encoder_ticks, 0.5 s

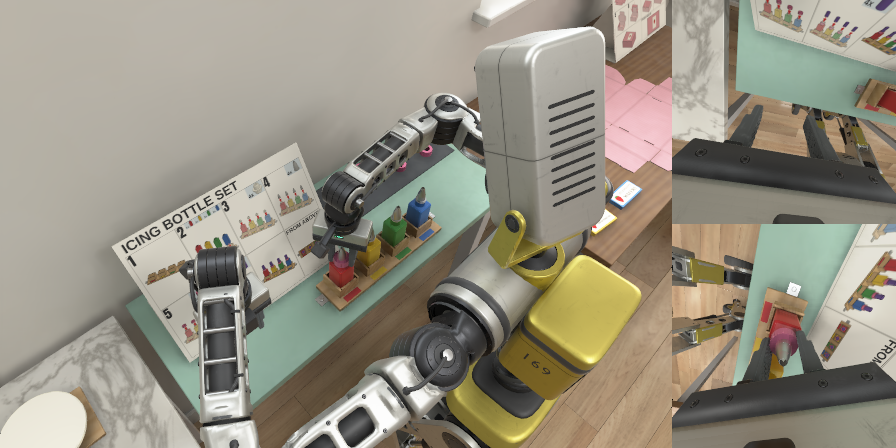R joints 95 -3 -90 92 -85 90 155, 345 99 119, 0 0 -100, 88 48 0, 34. L joints 113 86 -93 121 102 -106 34, 320 370 193, 1 0 -100, -5 -100 0, 57. Torso joints 409. Base. Camera -37 497 947, 43 -43 -79, -70 -71 0
3129,2019,1024,3089,1082,3068,3816,34,3334,3031,992,3428,3203,841,2433,57,409,0,0,2048

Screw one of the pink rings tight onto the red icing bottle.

3127,2019,1023,3089,1080,3067,3794,44,3334,3031,992,3428,3203,841,2433,57,409,0,0,2048
